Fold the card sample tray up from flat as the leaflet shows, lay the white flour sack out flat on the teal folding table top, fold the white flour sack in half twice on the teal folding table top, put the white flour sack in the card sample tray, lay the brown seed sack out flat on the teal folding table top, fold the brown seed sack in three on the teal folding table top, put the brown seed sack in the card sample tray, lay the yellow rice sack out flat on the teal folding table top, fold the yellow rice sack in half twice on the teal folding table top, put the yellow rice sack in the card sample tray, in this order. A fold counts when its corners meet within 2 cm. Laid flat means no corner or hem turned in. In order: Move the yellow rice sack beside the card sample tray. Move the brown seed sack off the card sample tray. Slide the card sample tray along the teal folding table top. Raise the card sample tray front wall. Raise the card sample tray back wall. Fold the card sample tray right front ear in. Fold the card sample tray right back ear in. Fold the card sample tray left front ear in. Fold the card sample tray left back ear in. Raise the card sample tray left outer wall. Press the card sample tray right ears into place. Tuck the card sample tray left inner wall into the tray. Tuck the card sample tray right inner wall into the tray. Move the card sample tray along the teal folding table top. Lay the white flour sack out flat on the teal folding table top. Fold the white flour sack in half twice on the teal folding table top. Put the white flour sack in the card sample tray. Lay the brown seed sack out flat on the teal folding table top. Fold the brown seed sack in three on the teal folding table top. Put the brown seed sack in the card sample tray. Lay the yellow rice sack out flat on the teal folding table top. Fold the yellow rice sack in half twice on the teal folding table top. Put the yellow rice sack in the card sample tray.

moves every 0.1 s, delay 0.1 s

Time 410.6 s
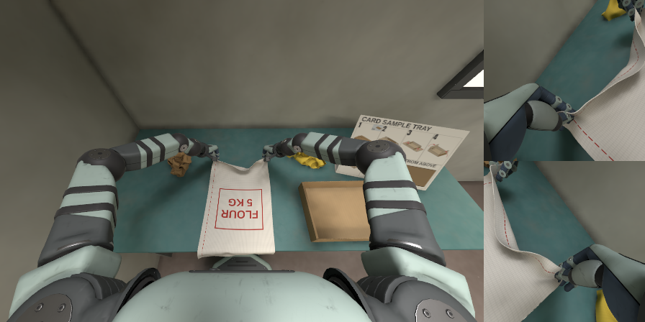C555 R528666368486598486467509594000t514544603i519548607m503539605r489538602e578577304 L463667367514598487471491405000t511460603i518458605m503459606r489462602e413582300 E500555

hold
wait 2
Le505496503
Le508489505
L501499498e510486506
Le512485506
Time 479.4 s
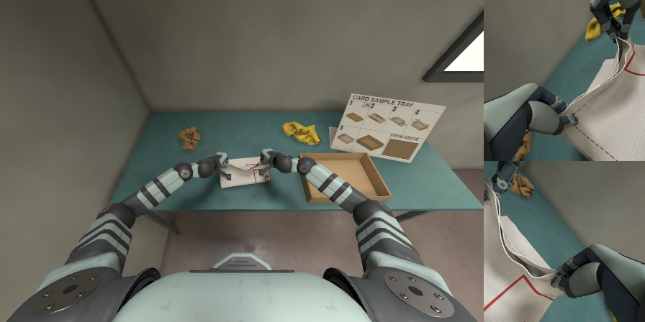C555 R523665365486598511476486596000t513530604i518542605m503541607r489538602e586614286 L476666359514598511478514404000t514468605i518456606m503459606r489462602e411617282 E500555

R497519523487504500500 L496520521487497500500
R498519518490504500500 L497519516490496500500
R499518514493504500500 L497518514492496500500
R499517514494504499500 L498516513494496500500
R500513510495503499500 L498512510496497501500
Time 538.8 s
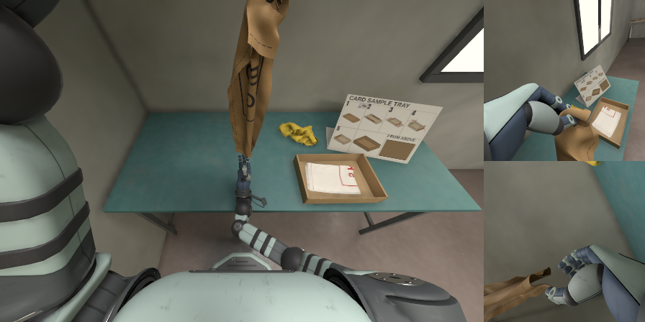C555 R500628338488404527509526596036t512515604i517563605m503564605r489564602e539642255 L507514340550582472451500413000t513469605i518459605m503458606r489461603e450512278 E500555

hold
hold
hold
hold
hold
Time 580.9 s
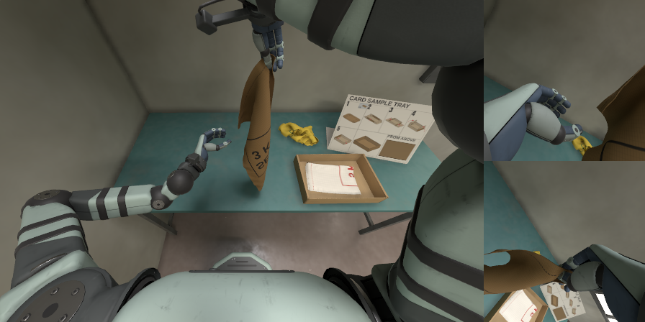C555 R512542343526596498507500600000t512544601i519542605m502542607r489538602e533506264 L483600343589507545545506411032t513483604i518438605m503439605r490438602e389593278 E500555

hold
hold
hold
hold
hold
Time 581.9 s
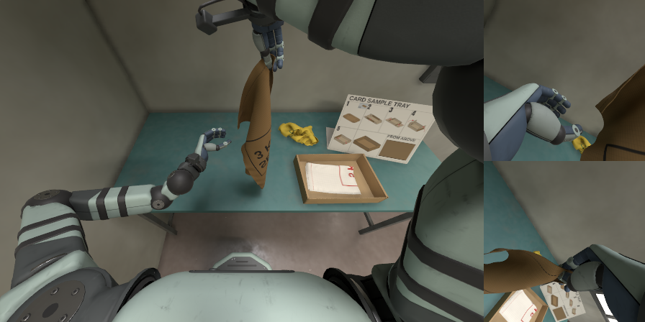C555 R512542343526596498507500600000t512544601i519542605m502542607r489538602e533506264 L483600343589507545545506411032t513483604i518438605m503439605r490438602e389593278 E500555

hold
hold
hold
hold
hold
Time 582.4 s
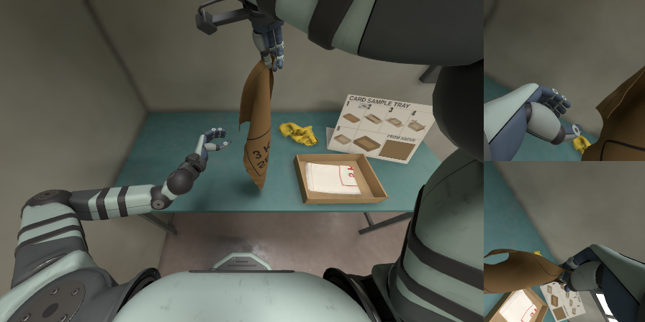C555 R512542343526596498507500600000t512544601i519542605m502542607r489538602e533506264 L483600343589507545545506411032t513483604i518438605m503439605r490438602e389593278 E500555

hold
hold
hold
hold
hold
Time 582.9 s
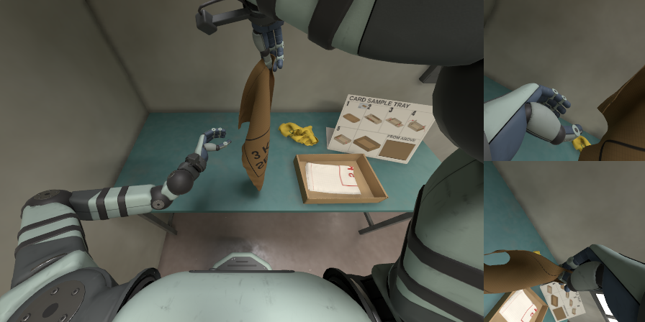C555 R512542343526596498507500600000t512544601i519542605m502542607r489538602e533506264 L483600343589507545545506411032t513483604i518438605m503439605r490438602e389593278 E500555

hold
hold
hold
hold
hold
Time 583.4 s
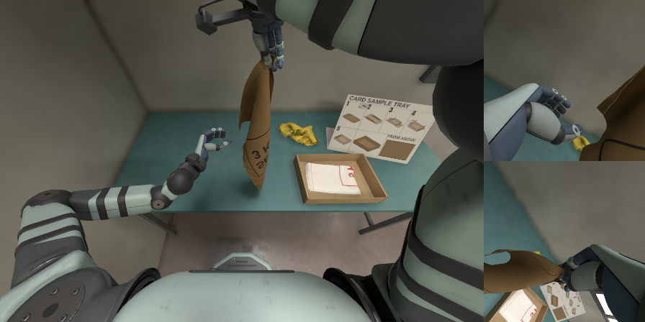C555 R512542343526596498507500600000t512544601i519542605m502542607r489538602e533506264 L483600343589507545545506411032t513483604i518438605m503439605r490438602e389593278 E500555

hold
hold
hold
hold
hold
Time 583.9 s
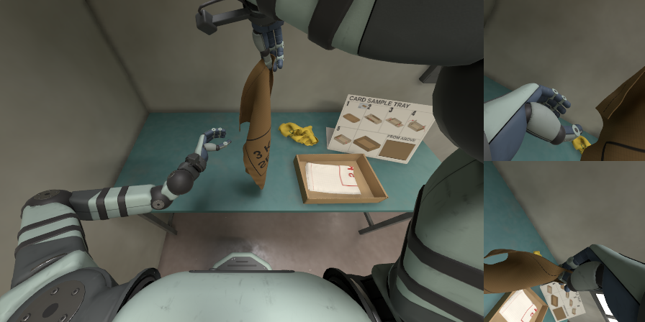C555 R512542343526596498507500600000t512544601i519542605m502542607r489538602e533506264 L483600343589507545545506411032t513483604i518438605m503439605r490438602e389593278 E500555

hold
hold
hold
hold
hold
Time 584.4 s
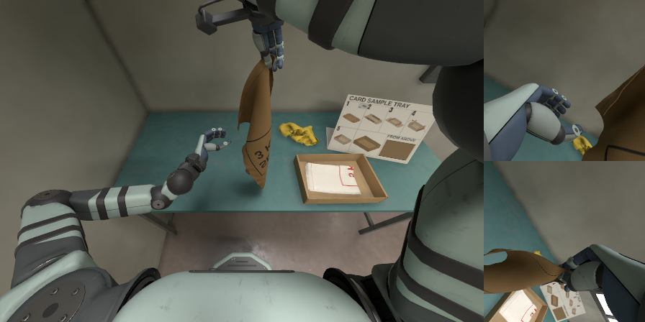C555 R512542343526596498507500600000t512544601i519542605m502542607r489538602e533506264 L483600343589507545545506411032t513483604i518438605m503439605r490438602e389593278 E500555

hold
hold
hold
hold
hold
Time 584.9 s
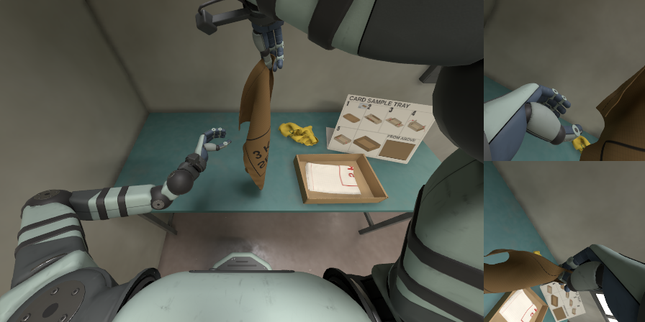C555 R512542343526596498507500600000t512544601i519542605m502542607r489538602e533506264 L483600343589507545545506411032t513483604i518438605m503439605r490438602e389593278 E500555

hold
hold
hold
hold
hold
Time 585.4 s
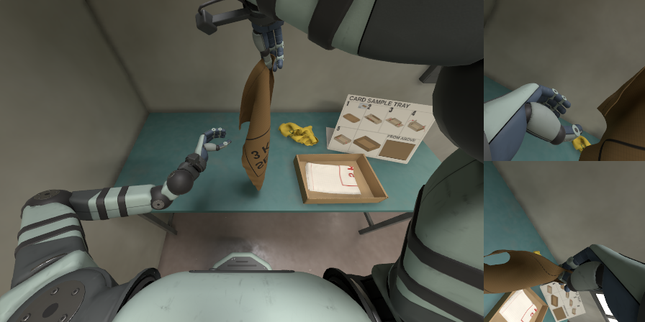C555 R512542343526596498507500600000t512545601i519542605m502542607r489538602e533506264 L483600343589507545545506411032t513483604i518438605m503439605r490438602e389593278 E500555

hold
hold
hold
hold
hold
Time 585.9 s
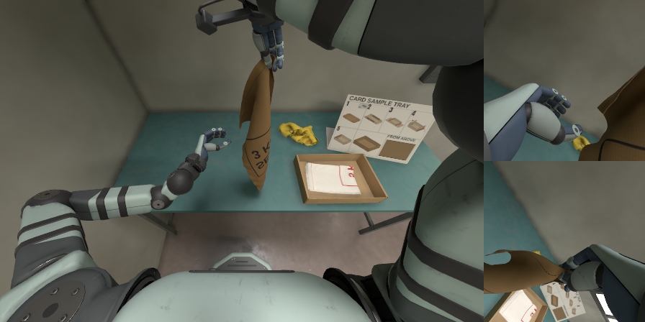C555 R512542343526596498507500600000t512545601i519542605m502542607r489538602e533506264 L483600343589507545545506411032t513483604i518438605m503439605r490438602e389593278 E500555

hold
hold
hold
hold
hold
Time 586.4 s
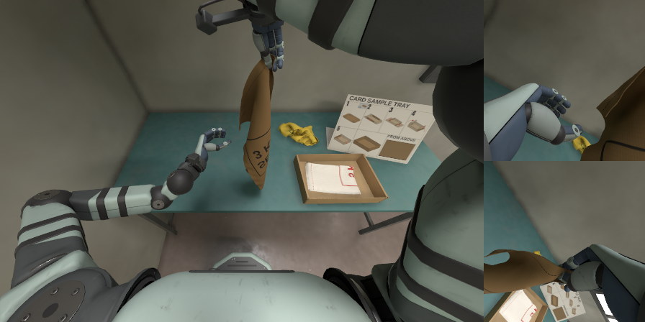C555 R512542343526596498507500600000t512545601i519542605m502542607r489538602e533506264 L483600343589507545545506411032t513483604i518438605m503439605r490438602e389593278 E500555

hold
hold
hold
hold
hold
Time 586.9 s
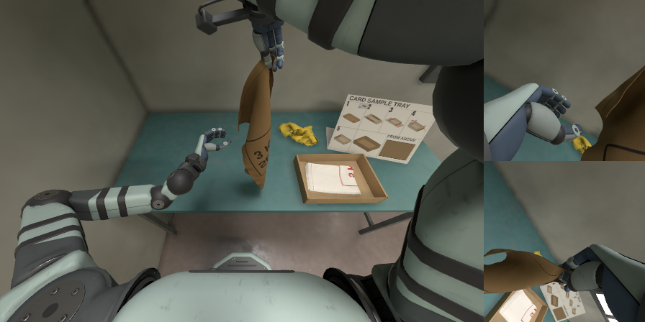C555 R512542343526596498507500600000t512545601i519542605m502542607r489538602e533506264 L483600343589507545545506411032t513483604i518438605m503439605r490438602e389593278 E500555

hold
hold
hold
hold
hold
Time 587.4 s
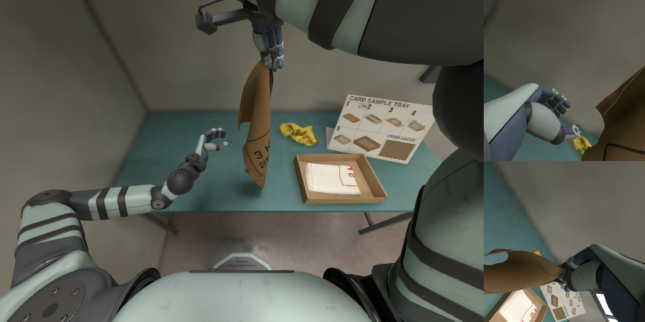C555 R512542343526596498507500600000t512545601i519542605m502542607r489538602e533506264 L483600343589507545545506411032t513483604i518438605m503439605r490438602e389593278 E500555

hold
hold
hold
hold
hold
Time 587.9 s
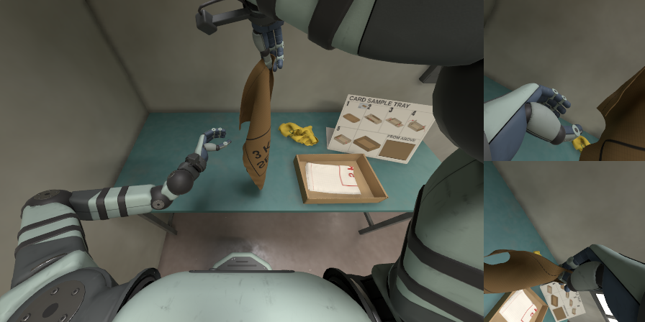C555 R512542343526596498507500600000t512545601i519542605m502542607r489538602e533506264 L483600343589507545545506411032t513483604i518438605m503439605r490438602e389593278 E500555

hold
hold
hold
hold
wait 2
L508498499502492499500
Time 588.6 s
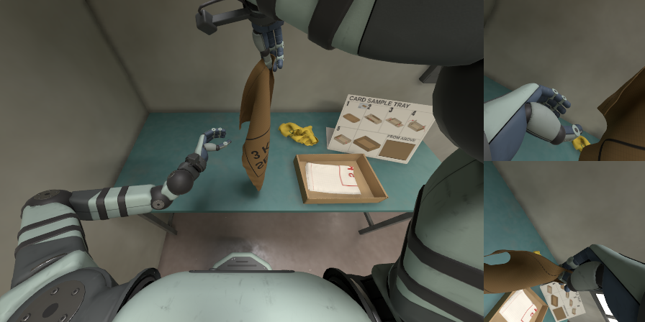C555 R512542343526596498507500600000t512545601i519542605m502542607r489538602e533506264 L483600343589507545545506411032t513483604i518438605m503439605r490438602e389593278 E500555

L514497499503483499500
L516499498501482499500
L515501498501484499500e559553509
L514500498502485499500e562565486
L513498498502483498500e577574463
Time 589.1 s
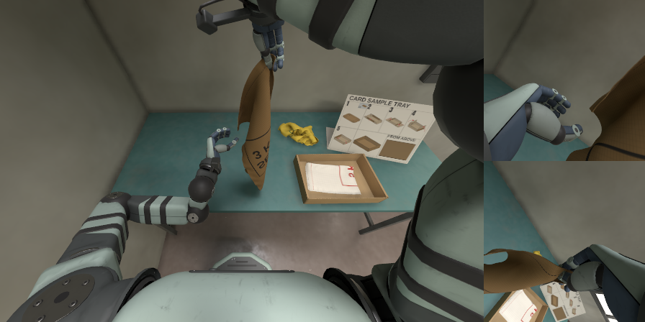C555 R512542343526597498507500600000t512545601i519542605m502542607r489538602e532506263 L489599344575503566566509425032t513483604i518438605m503439605r490438602e410612285 E500555

L511497499502479498500e589562454
L509496501501482499500e574535465
L509492503500490499500e546512482
L507488505e529503492
L505485506501499500500e522501496
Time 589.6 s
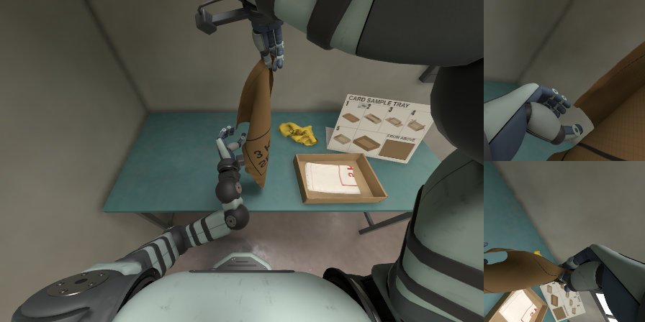C555 R512542343526597498507500600000t512544601i519542605m502542607r489538602e532506264 L493596346555500583583508445032t513483604i518438605m503439605r490438602e446637270 E500555

L503484505e520500497
L504484504e520498497
L504489502e514498498
L502495500500500500500
hold
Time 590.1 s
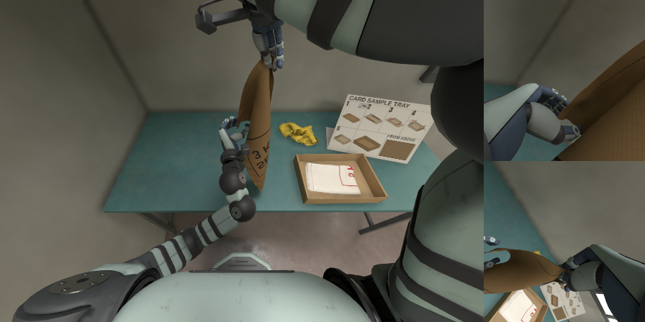C555 R512542343526596498507500600000t512545601i519542605m502542607r489538602e532506264 L496590349555500584583509445032t513483604i518438605m503439605r490438602e458637267 E500555

hold
hold
hold
L500499498
hold
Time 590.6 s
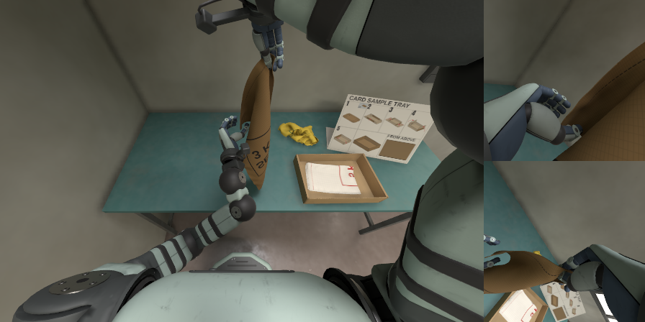C555 R512542343526596498507500600000t512545601i519542605m502542607r489538602e532506264 L496589349555500584583509445032t513483604i518438605m503439605r490438602e458637267 E500555

hold
hold
hold
hold
hold
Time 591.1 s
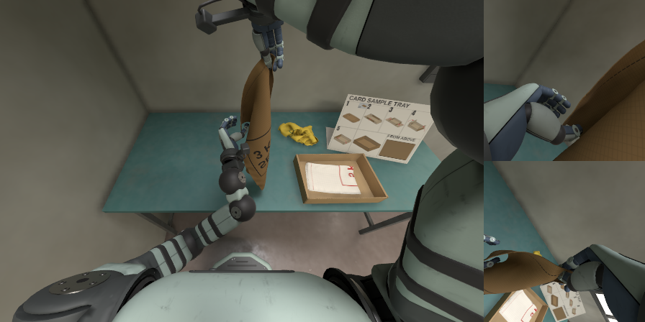C555 R512542343526596498507500600000t512545601i519542605m502542607r489538602e532506264 L496589349555500584583509445032t513483604i518438605m503439605r490438602e458637267 E500555

L500499498
hold
hold
hold
hold
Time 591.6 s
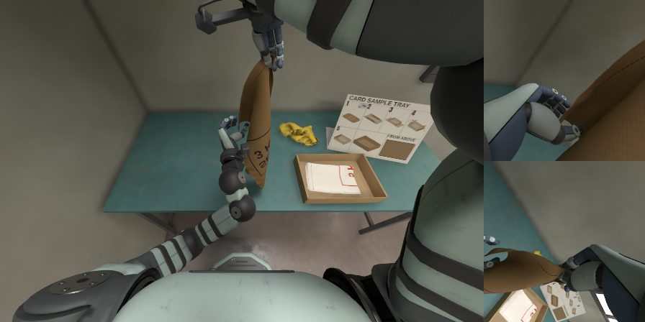C555 R512542343526596498507500600000t512545601i519542605m502542607r489538602e532506264 L495589349555500584583509445032t513483604i518438605m503439605r490438602e458637267 E500555

hold
hold
hold
hold
hold
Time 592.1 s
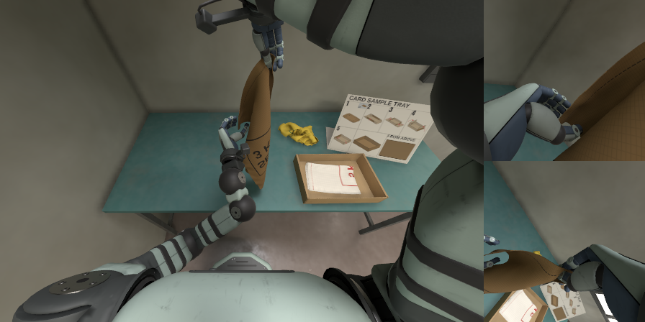C555 R512542343526596498507500600000t512545601i519542605m502542607r489538602e532506264 L496589349555500584583509445032t513483604i518438605m503439605r490438602e458637267 E500555

hold
hold
hold
hold
hold
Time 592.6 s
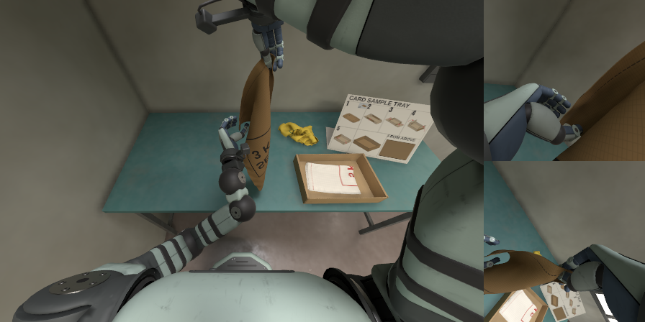C555 R512542343526596498507500600000t512545601i519542605m502542607r489538602e532506264 L496589349555500584583509445032t513483604i518438605m503439605r490438602e458637267 E500555

hold
hold
hold
hold
hold
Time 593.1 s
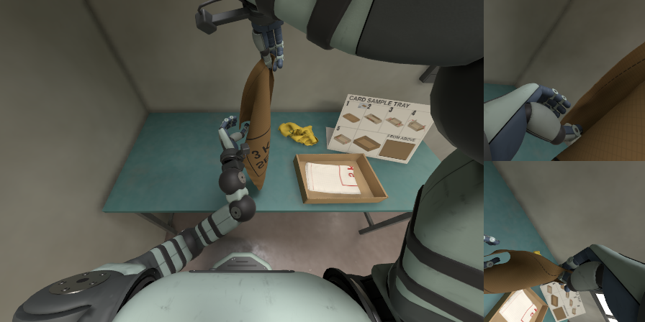C555 R512542343526596498507500600000t512545601i519542605m502542607r489538602e532506264 L496589349555500584583509445032t513483604i518438605m503439605r490438602e458637267 E500555

hold
hold
hold
hold
hold
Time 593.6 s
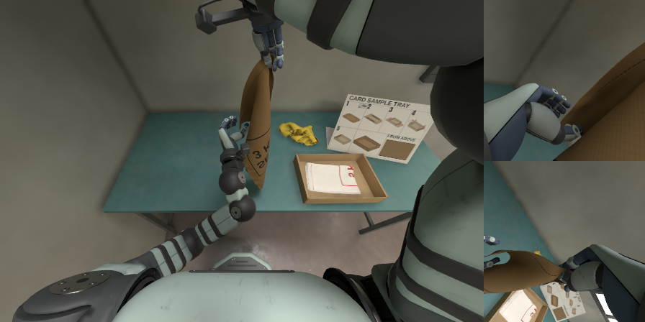C555 R512542343526596498507500600000t512545601i519542605m502542607r489538602e532506264 L495589349555500584583509445032t513483604i518438605m503439605r490438602e458637267 E500555

hold
hold
hold
hold
hold
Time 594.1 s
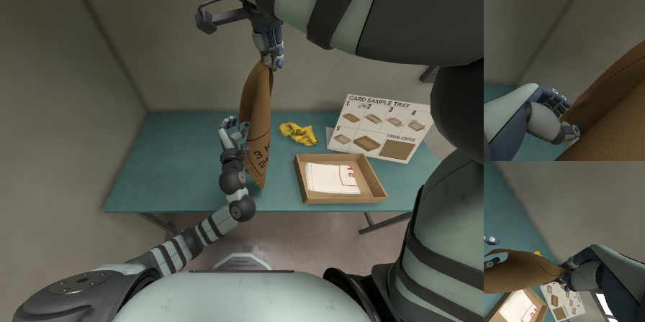C555 R512542343526596498507500600000t512545601i519542605m502542607r489538602e532506264 L496589349555500584583509445032t513483604i518438605m503439605r490438602e458637267 E500555

hold
hold
Lt500498500i500501500m500502500r500502500
Lt500496500i500504500m500505500r500505500
Lt500496500i500504500r500505500
